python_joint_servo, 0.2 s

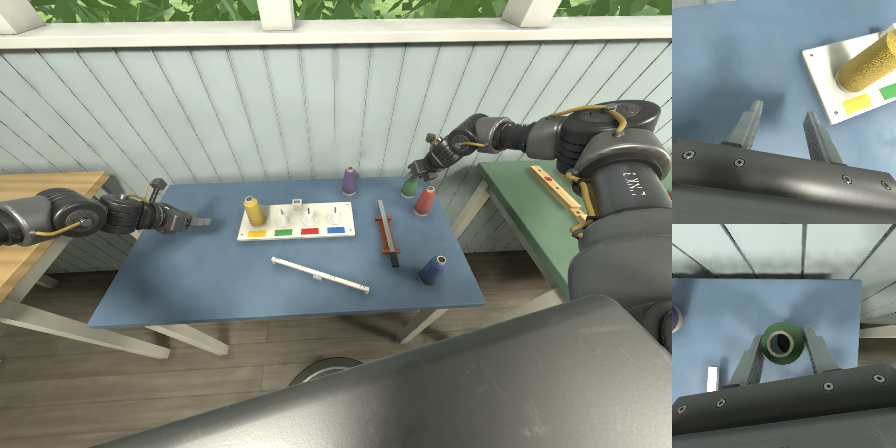R joints 93 49 -120 74 -36 -3 -65, 689 -462 84, 50 3 -87, 7 -100 0, 46. L joints 92 46 -121 88 -20 2 -88, 665 287 94, 48 -43 -76, -66 -75 0, 50. Torso joints 708. Base. Head -14 52. Camera 123 -18 637, 60 -15 -79, -25 -97 0
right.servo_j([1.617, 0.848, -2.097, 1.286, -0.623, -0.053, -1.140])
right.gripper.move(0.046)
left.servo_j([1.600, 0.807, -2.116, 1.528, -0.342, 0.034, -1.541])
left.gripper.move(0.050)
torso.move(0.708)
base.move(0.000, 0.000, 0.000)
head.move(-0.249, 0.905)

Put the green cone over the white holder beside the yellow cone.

right.servo_j([1.643, 0.848, -2.089, 1.333, -0.656, -0.080, -1.112])
right.gripper.move(0.033)
left.servo_j([1.600, 0.809, -2.116, 1.529, -0.341, 0.034, -1.541])
base.move(0.000, 0.000, -0.001)
